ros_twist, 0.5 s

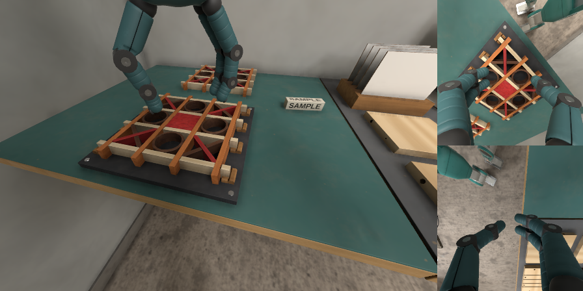R 313 -101 920, 0 1 -100, 86 51 1, 15, tips 0 -17 145, 12 15 147, -12 16 146. L 290 217 956, 0 1 -100, -94 34 0, 71, tips 0 44 145, 12 -43 147, -12 -44 147. Base. Head 42 42. Camera 170 56 1041, 55 50 -67, 67 -74 0

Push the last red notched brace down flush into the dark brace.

right_twist: {linear: {x: 0.000, y: 0.000, z: 0.000}, angular: {x: 0.00, y: 0.00, z: 0.00}}
right_gripper: {position: 0.015}
right_thumb: {thumb_x: 0.000, thumb_y: 0.000, thumb_z: 0.000}
right_index: {index_x: 0.000, index_y: 0.000, index_z: 0.000}
right_middle: {middle_x: 0.000, middle_y: 0.000, middle_z: 0.000}
left_twist: {linear: {x: 0.000, y: 0.000, z: 0.012}, angular: {x: 0.00, y: 0.00, z: 0.00}}
left_gripper: {position: 0.071}
left_thumb: {thumb_x: 0.000, thumb_y: 0.000, thumb_z: 0.000}
left_index: {index_x: 0.000, index_y: 0.000, index_z: 0.000}
left_middle: {middle_x: 0.000, middle_y: 0.000, middle_z: 0.000}
cmd_vel: {linear: {x: 0.000, y: 0.000}, angular: {z: 0.000}}
head: {pan: 0.00, tilt: 0.00}
